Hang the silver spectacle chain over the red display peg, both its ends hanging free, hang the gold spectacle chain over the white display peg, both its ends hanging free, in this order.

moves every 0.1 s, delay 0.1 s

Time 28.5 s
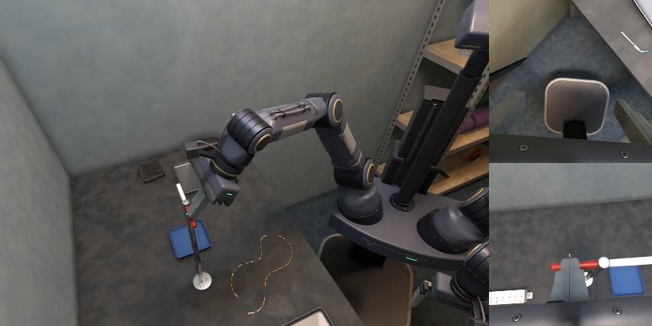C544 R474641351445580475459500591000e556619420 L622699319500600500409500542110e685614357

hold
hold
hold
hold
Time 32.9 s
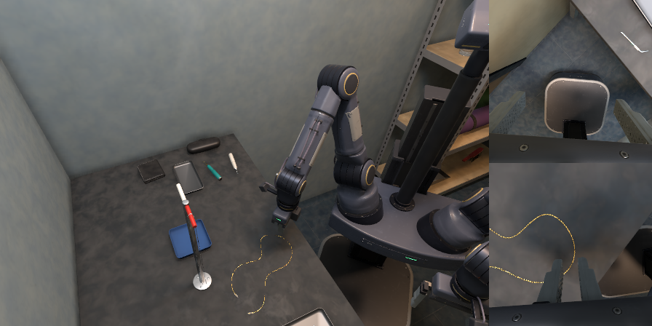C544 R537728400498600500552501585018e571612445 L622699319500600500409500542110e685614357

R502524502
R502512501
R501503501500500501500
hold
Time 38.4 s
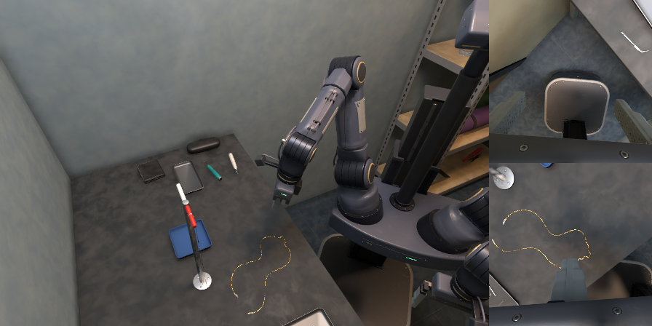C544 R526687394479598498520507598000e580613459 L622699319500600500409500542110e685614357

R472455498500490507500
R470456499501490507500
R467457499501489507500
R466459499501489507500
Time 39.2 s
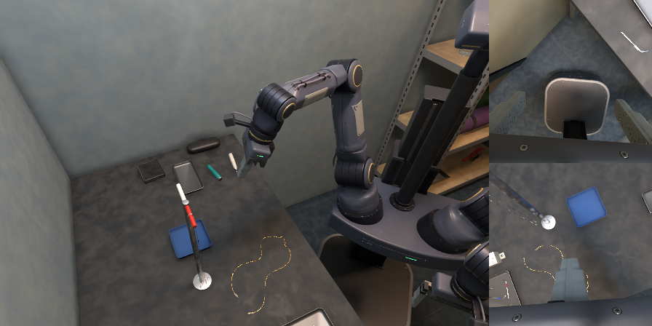C544 R499651392463592490488506599000e575612452 L622699319500600500409500542110e685614357

R460476492501489507500
R460481490500491507500
R461485490500492506500
R465489491500493505500
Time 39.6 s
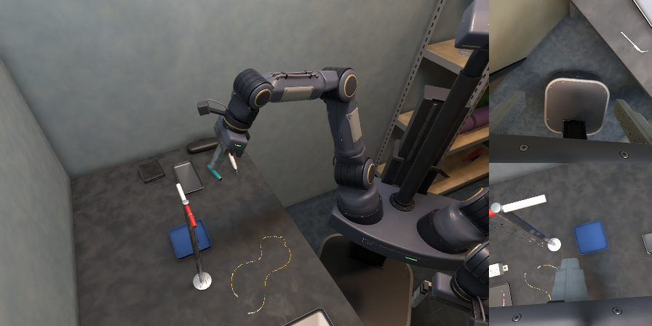C544 R482641388457589484472503596000e568613440 L622699319500600500409500542110e685614357

R469492491500493505500
R473496491500494505500
R477498492500496504500
R480499493499497503500
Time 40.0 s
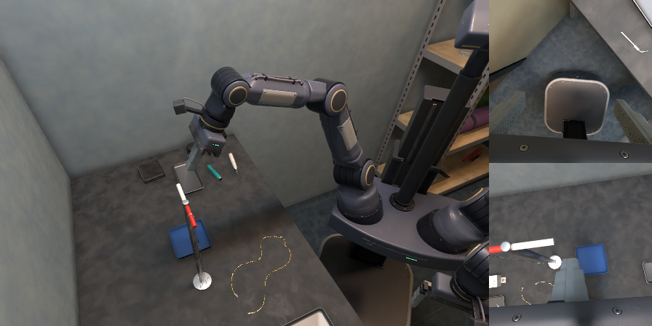C544 R468638384453586480463501593000e560616430 L622699319500600500409500542110e685614357

R486499495500498502500
R491498497500498501500
R496498498
R499499499
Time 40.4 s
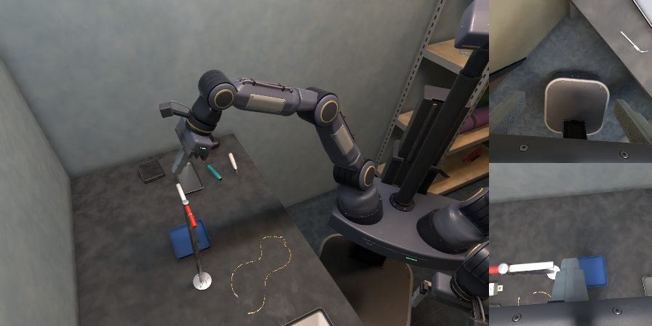C544 R461638382452585479459500591000e554620425 L622699319500600500409500542110e685614357

hold
hold
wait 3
R503498501
hold
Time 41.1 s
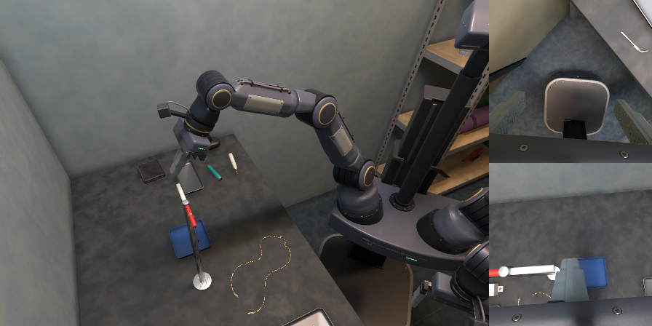C544 R460638381452585478459500591000e553621425 L622699319500600500409500542110e685614357

hold
hold
R508506503500503499518
R516514505499506497500
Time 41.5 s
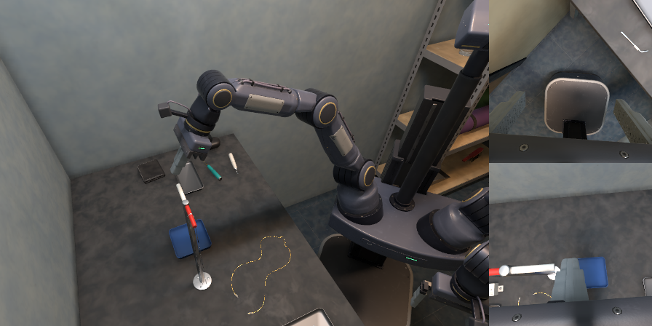C544 R460638381452585478459500591000e553620425 L622699319500600500409500542110e685614357

R526523506499510495500
R533531508499513494500
R538538509499515493500
R540539510498516492500
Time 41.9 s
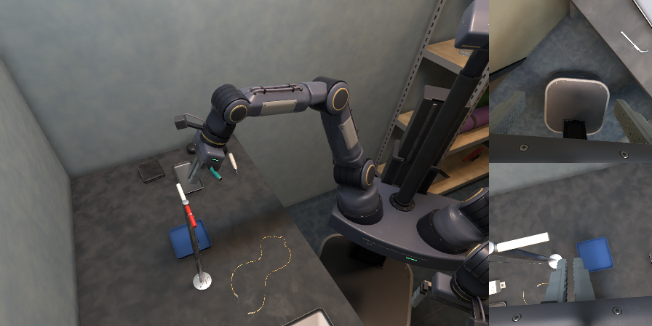C544 R471650384455588484474504597015e562615432 L622699319500600500409500542110e685614357

R541540510498516491500
R541540511499516491500
R540540511499516491500
R542541510499517491500
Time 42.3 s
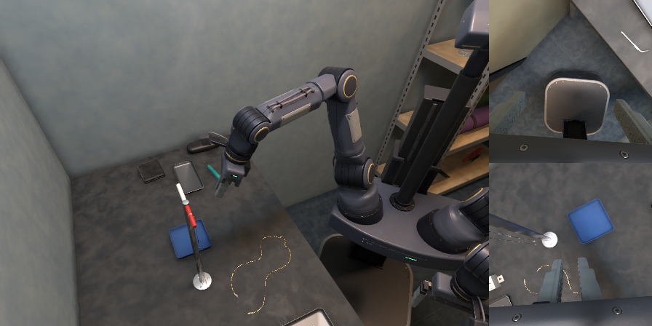C544 R488667388463593492498508600018e569612442 L622699319500600500409500542110e685614357

R542541510498517491500
R541540510498516492500
R540540510499516492500
R540540510499516491500
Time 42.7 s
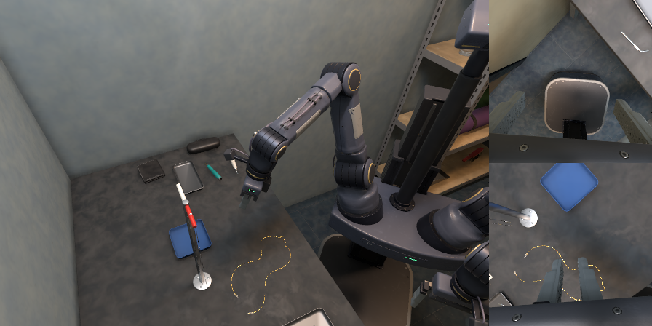C544 R505685392473596497523509597018e573612449 L622699319500600500409500542110e685614357

R540540510498516491500
R540540510498516492500
R539541510499516492500
R536542509499516491500
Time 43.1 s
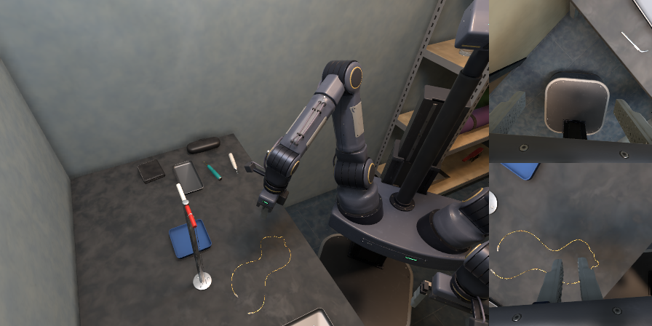C544 R522702396485599500546507588018e575612451 L622699319500600500409500542110e685614357

R533544508498516491500
R530547508498516492500
R523549506499513494500
R516547504499510495500
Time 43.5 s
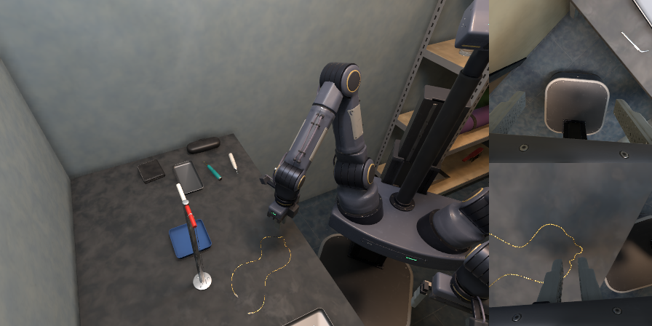C544 R535722399497600501566502575018e573612448 L622699319500600500409500542110e685614357

R509536503
R505525502499502499500
R502512501
hold
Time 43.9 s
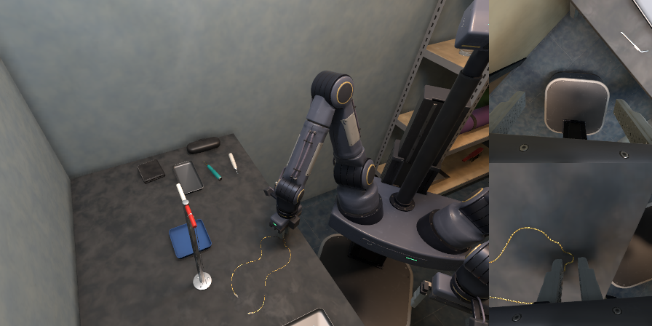C544 R538736400500600500571500570018e565614437 L622699319500600500409500542110e685614357

hold
hold
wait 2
R499500500
hold
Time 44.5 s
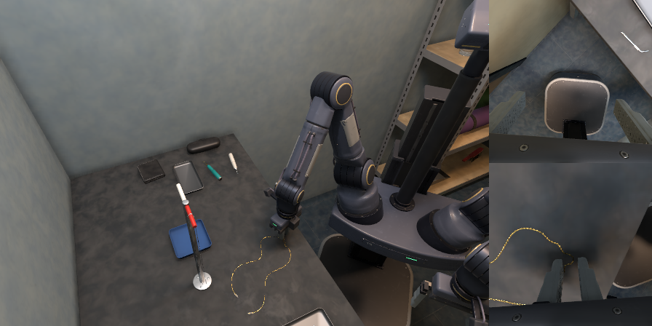C544 R538736400500600500571500570018e565614436 L622699319500600500409500542110e685614357

hold
R501499500
hold
R501499500500499500500
R500500501500492500500
R498501501500485500500
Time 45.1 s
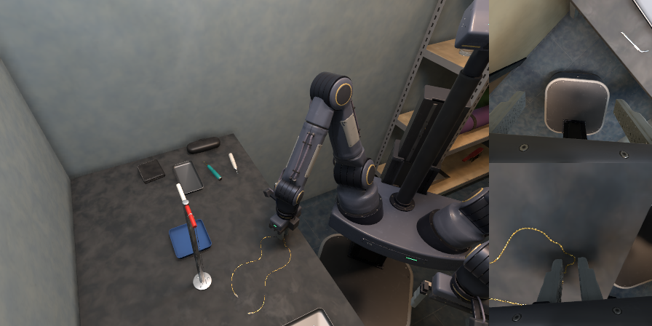C544 R537737399500600500570500572018e564614436 L622699319500600500409500542110e685614357

R497501502500482500500
R498501502500482500500
R498501501500482500500
R498502501500481501500
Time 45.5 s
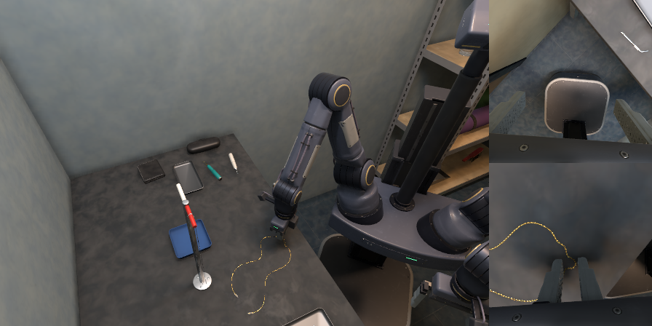C544 R536737400501600500549500587018e564614436 L622699319500600500409500542110e685614357

R498502501500481501500
R498501501500482500500
R498501502500482500500
R498501502500481500500
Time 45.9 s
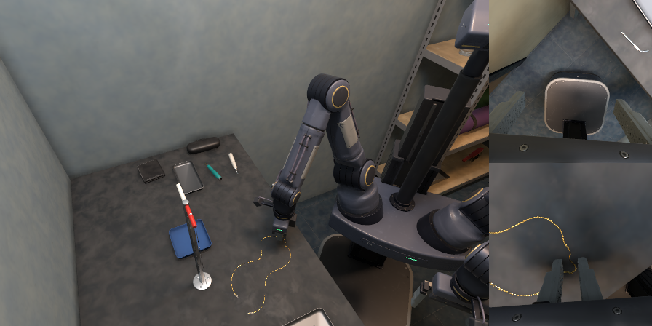C544 R535738400500600500524500597018e562615435 L622699319500600500409500542110e685614357

R498501501500481500500
R498501501500483500500
R499503501500489500500
R500505501
